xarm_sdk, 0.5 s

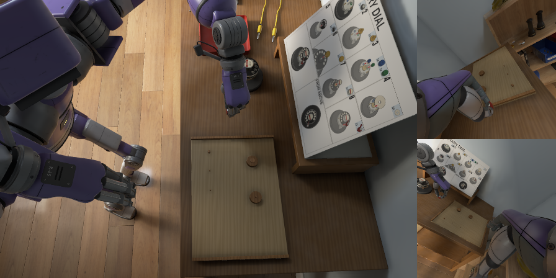R 311 -182 1202, 0 0 -100, 97 25 0, 96, tips 15 -12 123, 21 106 124, 4 106 125, -13 107 122. L 478 172 971, 0 -1 -100, -54 84 0, 0, tips 15 -37 124, 16 -60 125, 7 -45 63, -10 -42 56. Base. Camera 531 -255 1732, -10 39 -92, 95 30 2
right.set_servo_cartesian([310.5, -181.9, 1201.8, -179.9, -0.2, 104.6])
right.set_gripper_position(850)
right.move_thumb(15.0, -12.0, 123.1)
right.move_index(21.1, 105.6, 124.2)
right.move_middle(4.0, 106.3, 125.3)
right.move_ring(-12.5, 106.7, 121.6)
left.set_servo_cartesian([477.5, 171.9, 971.4, -179.8, -0.4, -147.3])
left.set_gripper_position(1)
left.move_thumb(15.1, -37.1, 123.8)
left.move_index(16.3, -59.5, 124.9)
left.move_middle(6.7, -44.9, 62.7)
left.move_ring(-10.0, -42.1, 56.2)
base.move(0.0, 0.0, 0.0)

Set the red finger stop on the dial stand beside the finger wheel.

right.set_servo_cartesian([310.8, -181.9, 1201.9, -179.9, -0.1, 104.6])
right.move_thumb(14.9, -12.0, 123.1)
left.set_servo_cartesian([470.2, 310.8, 976.6, -180.3, -0.5, -117.5])
left.set_gripper_position(0)
left.move_thumb(17.1, -52.7, 117.4)
left.move_index(18.6, -44.2, 119.1)
left.move_middle(6.7, -44.9, 62.6)
left.move_ring(-10.0, -42.2, 56.1)
base.move(-0.1, 0.1, 0.0)
